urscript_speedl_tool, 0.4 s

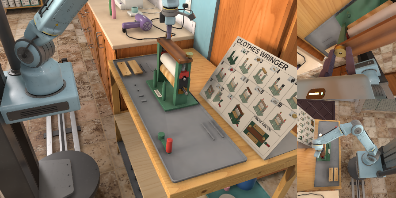R 92 391 1022, 1 100 1, 2 1 -100, 27. Base. Camera 644, 0 58 81, 100 -1 0

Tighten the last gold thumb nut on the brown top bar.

speedl(in_tool([-0.023, -0.009, 0.000, -0.01, 0.02, 1.75]), a=5)
rq_move(193)
set_base([0.000, 0.000, 0.000])
